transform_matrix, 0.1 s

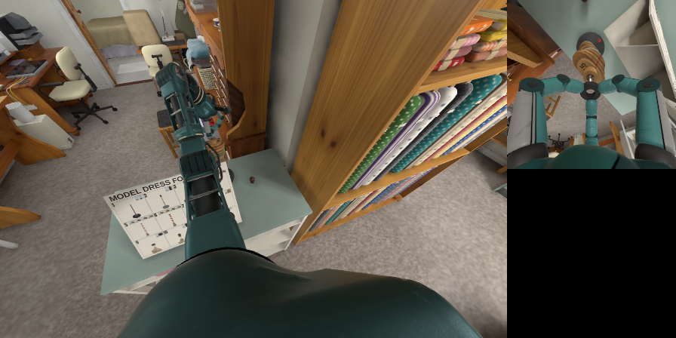R 657 -89 1093, 0 1 -100, -33 95 1, 25, tips 0 -22 136, 17 10 136, -18 10 136. Base. Head -24 52. Camera 98 -31 1543, 56 -25 -79, -41 -91 0
matrix: -0.945 -0.326 -0.003 0.657 -0.326 0.945 0.006 -0.089 0.001 0.007 -1.000 1.093; gripper: 0.025; thumb: 0.000 -0.022 0.136; index: 0.017 0.010 0.136; middle: -0.018 0.010 0.136
base: 0.000 0.000 0.000
head: -0.421 0.910

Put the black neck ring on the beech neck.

matrix: -0.946 -0.326 -0.004 0.655 -0.326 0.945 0.006 -0.092 0.002 0.007 -1.000 1.091; gripper: 0.010; thumb: 0.000 -0.018 0.133; index: 0.012 0.004 0.132; middle: -0.013 0.004 0.132
